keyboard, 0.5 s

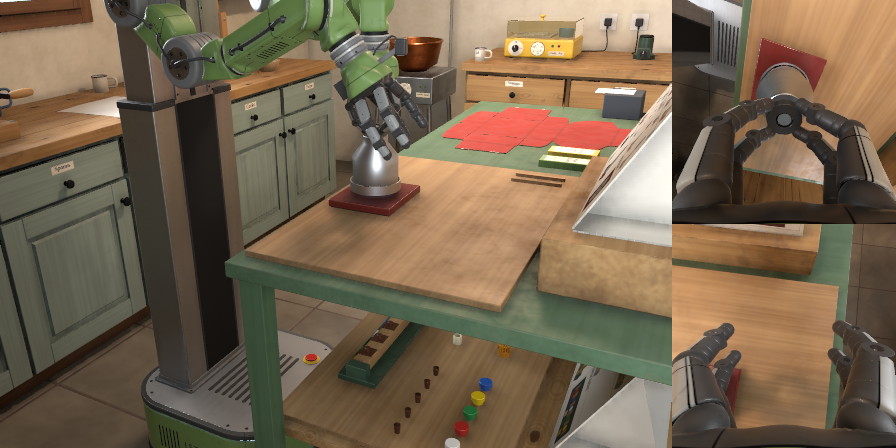R 105 270 1043, 53 82 -18, -33 0 -94, 110, tips 19 -63 146, 18 63 147, -18 63 147, -18 -63 147. L 70 307 1282, 0 100 0, 97 0 -24, 22, tips 19 19 146, 18 -19 145, -18 -18 145, -18 18 145. Base. Camera 481, -1 38 93, 100 3 0

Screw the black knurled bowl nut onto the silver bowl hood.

L> d1 e64 x15
